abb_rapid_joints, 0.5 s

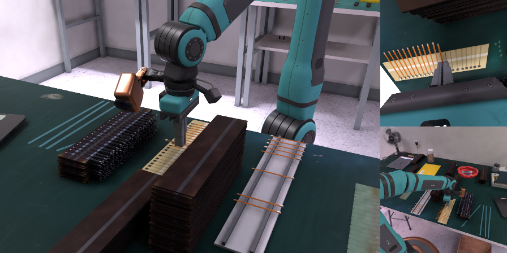R joints 26 -9 128 0 61 64, 464 -200 34, 0 0 -100, 100 -1 0, 2. Camera 1165 100 470, -82 -33 -47, -37 93 1
MoveAbsJ [26.4,-9.5,128.4,0.0,61.0,64.4], vmax, fine, tool0;
g_MoveTo 2.1;

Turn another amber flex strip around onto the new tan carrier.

MoveAbsJ [26.5,-9.0,130.1,0.1,59.0,66.9], vmax, fine, tool0;
g_MoveTo 0.1;
